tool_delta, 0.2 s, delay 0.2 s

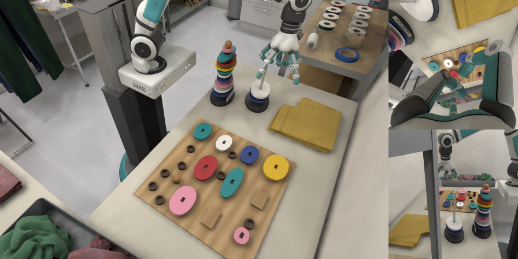R 318 537 765, -7 98 -17, -24 -18 -95, 150, tips 0 28 100, 26 -8 108, 65 90 134, -65 89 134, -26 -8 108. Base. Camera 842, 0 76 65, 100 0 0

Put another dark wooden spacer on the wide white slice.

R505593537494500504500t500500500i499500501m500500500r500500500l501501500
